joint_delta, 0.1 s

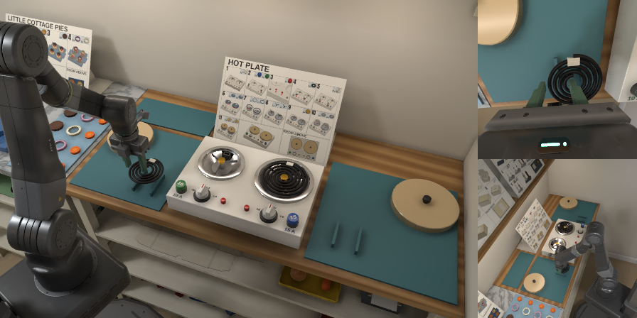R joints -25 26 112 0 42 8, 406 89 87, 1 0 -100, 30 -96 0, 47. Torso joints 480. Base. Camera -97 -736 1019, 55 44 -71, 62 -78 -1

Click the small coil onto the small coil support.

R503497498499505498490 B500500500
